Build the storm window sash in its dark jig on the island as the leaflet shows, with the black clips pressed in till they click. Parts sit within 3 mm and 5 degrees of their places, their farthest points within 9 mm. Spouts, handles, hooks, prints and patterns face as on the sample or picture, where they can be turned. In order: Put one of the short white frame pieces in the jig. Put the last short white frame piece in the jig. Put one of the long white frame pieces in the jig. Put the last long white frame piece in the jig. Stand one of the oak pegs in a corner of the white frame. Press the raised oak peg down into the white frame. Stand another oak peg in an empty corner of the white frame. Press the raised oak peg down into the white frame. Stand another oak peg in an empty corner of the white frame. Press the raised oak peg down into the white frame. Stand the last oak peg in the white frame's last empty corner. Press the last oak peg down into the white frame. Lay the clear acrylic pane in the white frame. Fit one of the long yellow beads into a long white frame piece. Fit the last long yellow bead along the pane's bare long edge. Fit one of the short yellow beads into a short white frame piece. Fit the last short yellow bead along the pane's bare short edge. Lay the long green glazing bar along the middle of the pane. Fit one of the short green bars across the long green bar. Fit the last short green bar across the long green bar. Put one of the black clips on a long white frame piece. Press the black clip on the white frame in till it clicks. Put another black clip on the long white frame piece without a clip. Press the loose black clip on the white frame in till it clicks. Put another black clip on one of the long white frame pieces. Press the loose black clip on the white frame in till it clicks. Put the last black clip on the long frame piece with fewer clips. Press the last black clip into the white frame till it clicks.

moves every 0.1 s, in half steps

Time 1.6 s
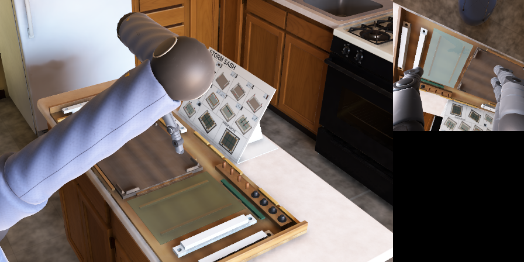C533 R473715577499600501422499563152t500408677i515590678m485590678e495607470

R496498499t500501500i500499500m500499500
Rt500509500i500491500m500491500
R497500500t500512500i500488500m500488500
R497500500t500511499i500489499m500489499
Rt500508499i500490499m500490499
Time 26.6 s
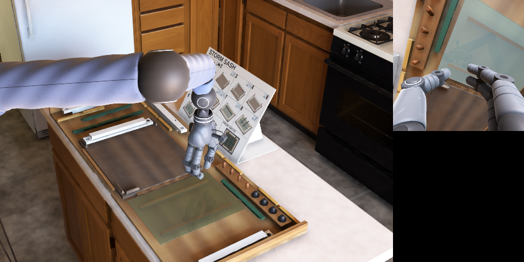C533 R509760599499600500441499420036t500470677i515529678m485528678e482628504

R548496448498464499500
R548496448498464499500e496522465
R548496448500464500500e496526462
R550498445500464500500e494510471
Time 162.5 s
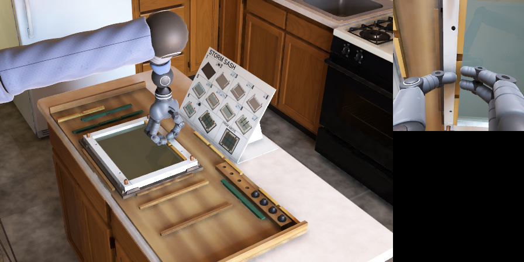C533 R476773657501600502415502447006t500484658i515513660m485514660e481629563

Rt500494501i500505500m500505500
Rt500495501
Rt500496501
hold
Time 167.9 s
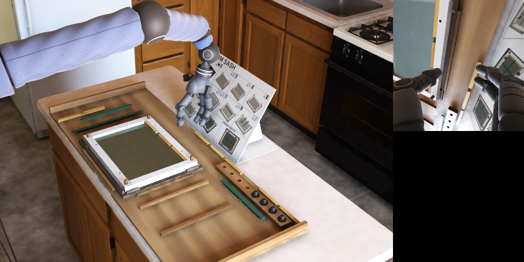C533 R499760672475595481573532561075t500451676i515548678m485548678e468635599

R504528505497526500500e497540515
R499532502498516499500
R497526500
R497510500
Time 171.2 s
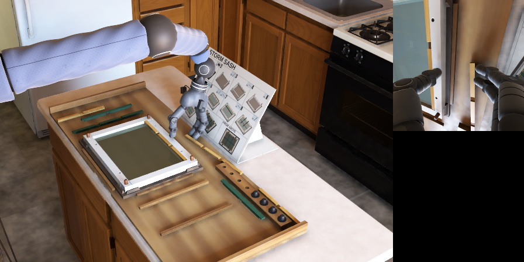C533 R493771668472595484580532551074t500451676i515548678m485547678e473642591

R497486500
R500472497
R513456485504498495500
R528450471507496490500t500504496i500496496m500496495e515458456
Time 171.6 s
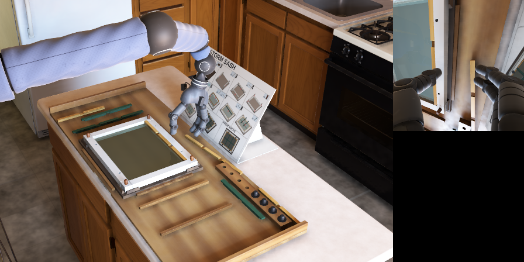C533 R494766667474595485580531552074t500451676i515548678m485547678e474638587

R551462451512492484500t500509490i500488484m500488483e523456428
R569484436517488477500t500512485i500487483m500488483e530470405
R576500430518488476500t500512487i500490488m500490489e531490396
R573508434518488476500t500508492i500490496m500490496e532520392
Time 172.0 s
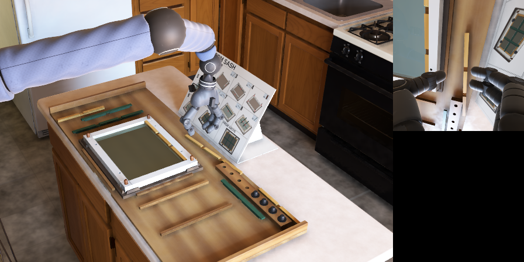C533 R509762654489599494579512560047t500464662i515533661m485533661e480629566

R554530450513492482500i500490499m500490499e525540419
R534548468508494489500t500503499i500488499m500488499
R514542491503496492500t500504500i500494500m500494500
R501528498501500496500t500506500i500495500m500495500
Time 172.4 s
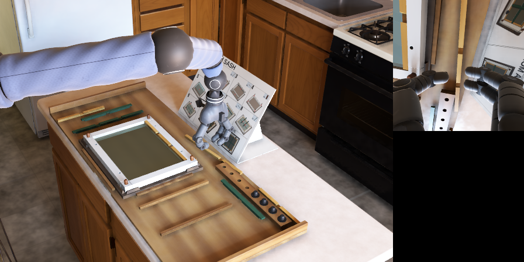C533 R519771647499600501576500565029t500470659i515521660m485521660e484636554

R497512500t500506500
hold
Rt500504500
Rt500505500
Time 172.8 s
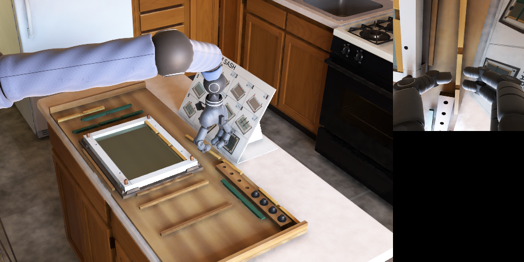C533 R519773646500600501576500564021t500476659i515519660m485519660e484637553

Rt500500499i500499500m500499500
Rt500502499i500497499m500497499
R496496502i500499499m500499499
R495496504t500504499i500497499m500497499
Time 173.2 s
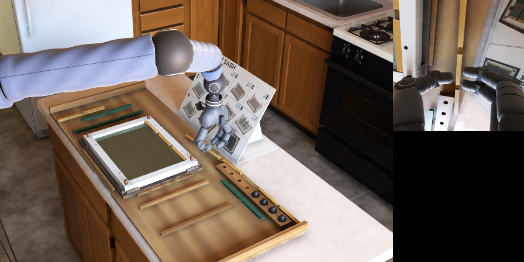C533 R519773647500600501576500564016t500478658i515517660m485517660e484638554

Rt500502501i500501501m500501501
hold
hold
Ri500501500m500501500
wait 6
R498496499
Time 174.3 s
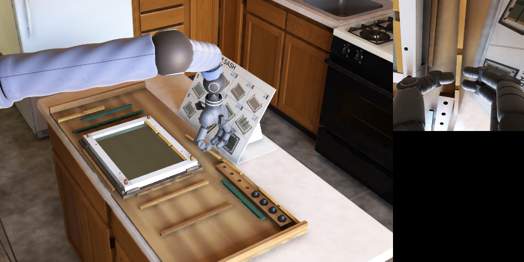C533 R519773647500600501576500564015t500480659i515518660m485518660e484638554

hold
hold
hold
R497502500
R497510500
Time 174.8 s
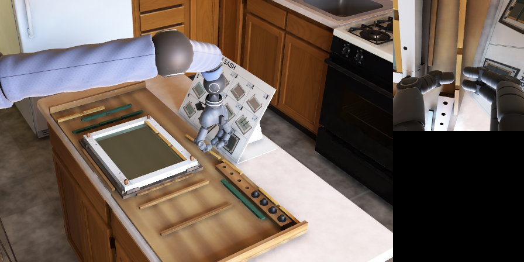C533 R519773647500600501576500564015t500480659i515518660m485518660e484638554

R497520500
R498524499
R498520499
R497512500
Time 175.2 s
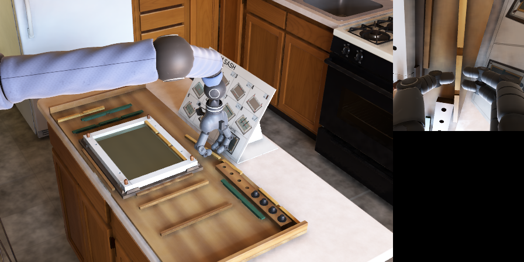C533 R519778646500600501577500564015t500480659i515518660m485518660e484641555

hold
R496498502
Rt500505500i500496500m500496500
Ri500495500m500495500
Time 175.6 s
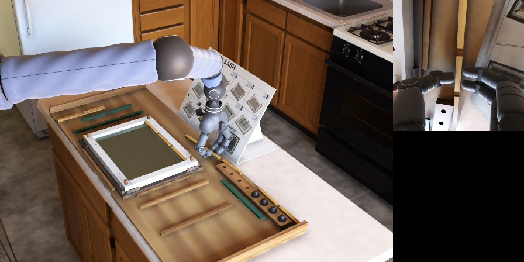C533 R519779647500600501576500564014t500481659i515518660m485518660e485642555

Rt500505500i500495500m500495500
Rt500504500i500495500m500495500
Rt500501500i500495500m500495500
Rt500500499i500499499m500499499
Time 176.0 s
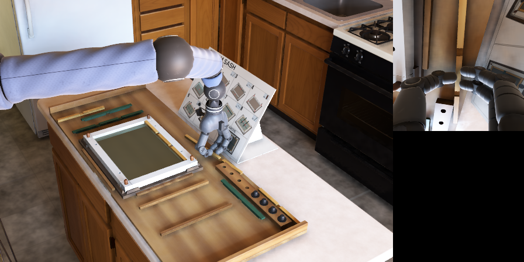C533 R519779647500600501576500564005t500485660i515513661m485513661e484642555

Rt500502497i500498498m500498498
Ri500499498m500499498
Rt500505498i500497499m500497499
Rt500505498i500496499m500496499
Rt500506498
R497496500t500506497i500495498m500495498e499502509
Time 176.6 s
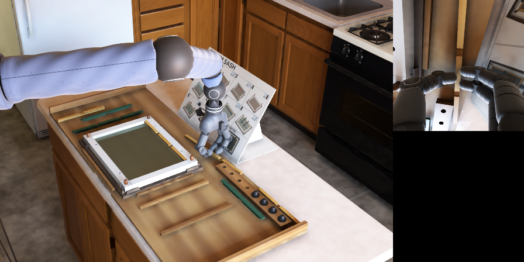C533 R519779647500600501576500564005t500485659i515512660m485512660e484642555

R497486500e498492506
R497472500500498500500
R493448500500496500500t500507496i500494497m500494497
R488430499500492500500
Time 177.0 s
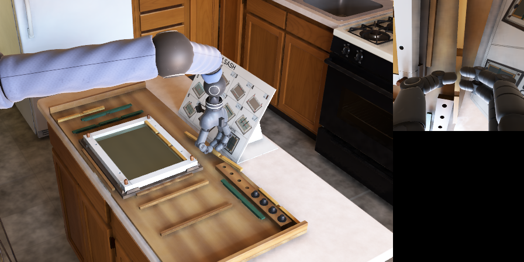C533 R519773647500600501575499566004t500485659i515512660m485512660e484637554

R478430496500482500500t500508495i500493497m500493497
R466440495500472500500e495458489
R461462496500466500500e495466496
R461484496500464500500e497480498
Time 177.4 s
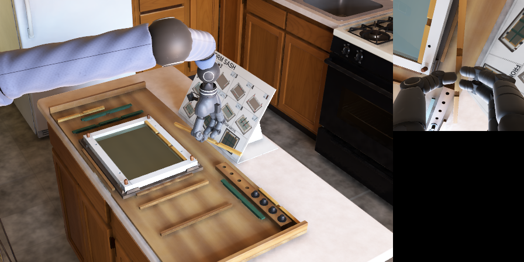C533 R513761646500600502561498579004t500485659i515512661m485512661e483628550

R459496495499464502500e500498493
R459496495499464502500e505518486
R459498495500464500500e505518486
R459498495500464500500e501502491
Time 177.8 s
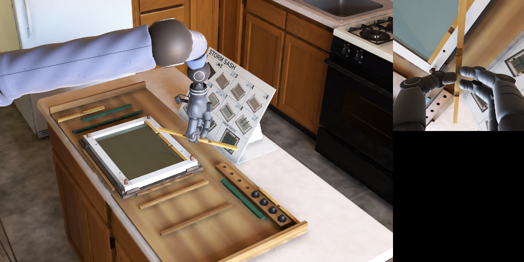C533 R504761644500600502537499593004t500485659i515512661m485512661e484628546

R459496495500462500500e498492499
R458496496500462500500e498490503
R458498496500464500500
R461496496499464502500
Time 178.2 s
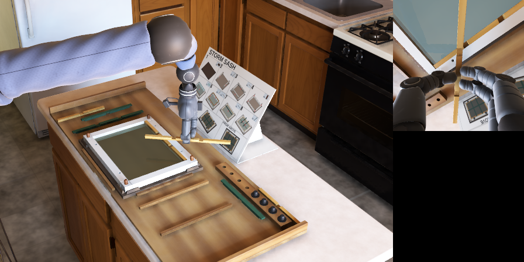C533 R496761643500600502508498600004t500485659i515512661m485512661e483625546

R460496493499464502500
R459496495502464501500
R459498495502464501500e497490500
R459498495500464500500
